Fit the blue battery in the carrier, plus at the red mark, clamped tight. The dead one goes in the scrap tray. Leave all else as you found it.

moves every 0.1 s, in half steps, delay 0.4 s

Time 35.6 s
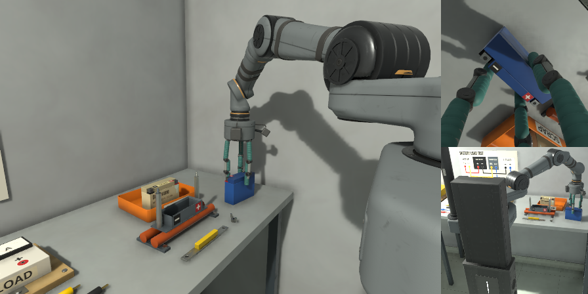C513 R515574463500600500573500432056e531471415

R500436500
R499400502
R501380498
R501374498
R497382496500506500500
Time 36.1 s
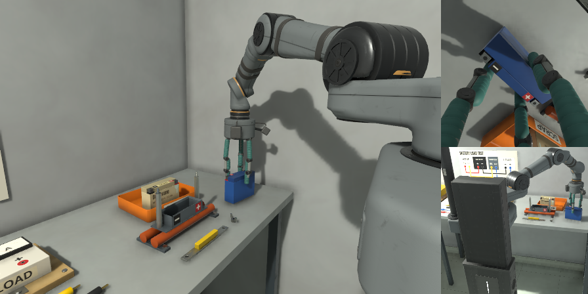C513 R515568464500600500573500432056e531467414

R486396484500528500500
R474410468501552498500
R460442450501576498500
R454476440500592500500
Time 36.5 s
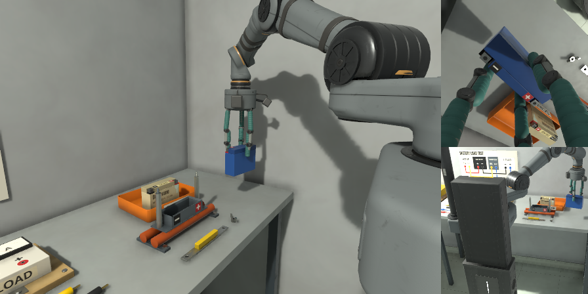C513 R515544463500600500572500430056e533455409

R453494438498598499500
R457494439498600499500
R455494439498600499500
R455492439498598499500
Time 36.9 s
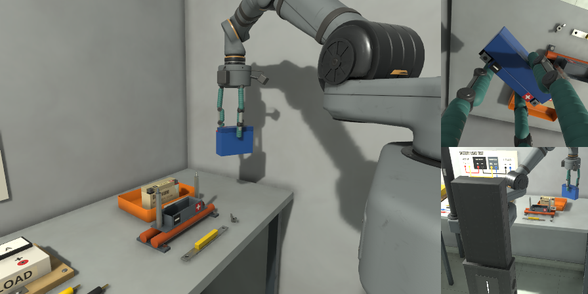C513 R507532454500600501525501403056e528445400

R455494439498600499500
R454494440500600500500
R454494440499600502500
R455494439497598501500
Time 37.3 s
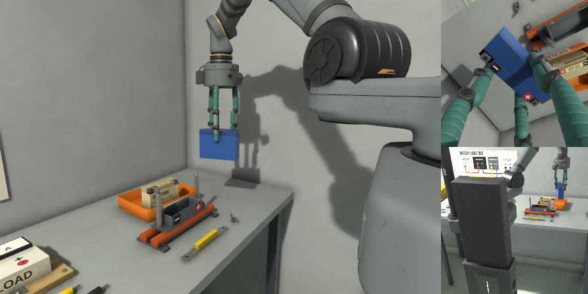C513 R497533441500600501451501413056e520440390

R457494439498598499500
R454496440498598499500
R454500440500598500500
R459512445500592500500
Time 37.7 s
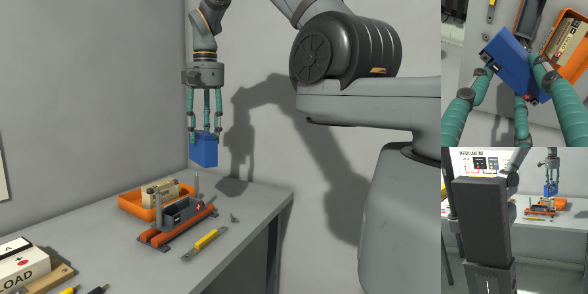C513 R487533428500600500404500471056e513437380

R475548462499560502500e466520483
R490582484499526502500e469536507
R500584496500510500500e478536520
R502564501
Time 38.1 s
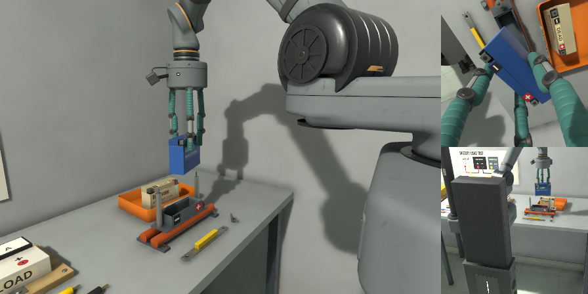C513 R477535416501600500410500543056e505436371

R502530501
hold
R503490499
R503492499
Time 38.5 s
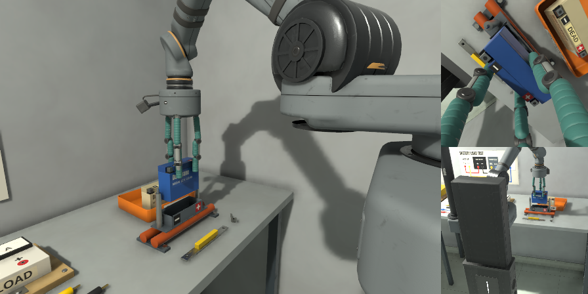C513 R475553414500600500416500554056e500444373

hold
hold
R503508499
R504522497
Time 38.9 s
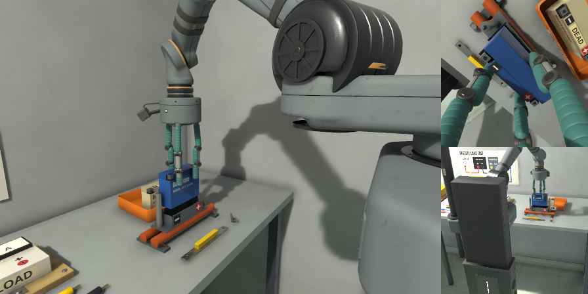C513 R475555413500600500416500554056e500445374

R502528496
R500524500
R501520498
R501516498
